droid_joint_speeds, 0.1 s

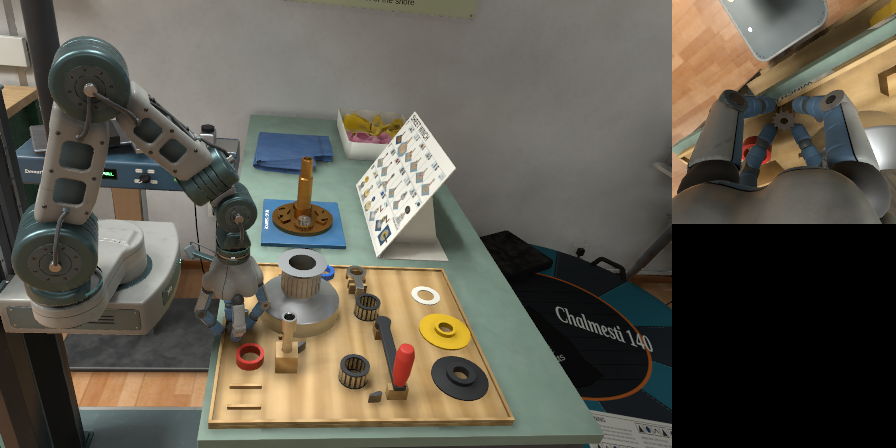R joints 94 -110 9 136 0 34 1, 308 -89 869, 0 0 -100, 96 26 0, 38, tips 0 -29 158, 28 0 158, 0 29 158, -29 0 158. Torso joints 582. Base. Camera 374 -851 1550, 13 86 -50, 99 -9 10

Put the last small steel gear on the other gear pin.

[0.00, 0.00, 0.00, 0.00, 0.00, 0.00, 0.00, 0.77, 0.000, 0.000, 0.000, -0.029, 0.000, 0.000, 0.000, -0.030, 0.000, 0.021, 0.000, 0.005, 0.000, 0.000, 0.000, 0.00]
